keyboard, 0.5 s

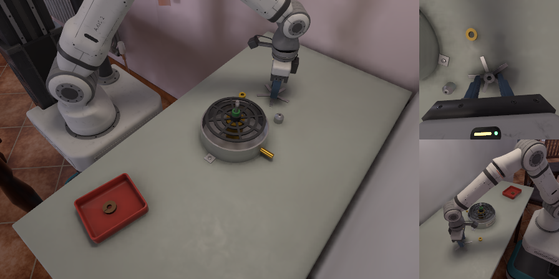R 206 578 652, 0 100 0, 22 0 98, 39. Camera 604, 1 79 62, 100 -1 0

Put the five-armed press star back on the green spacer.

> f1 x24
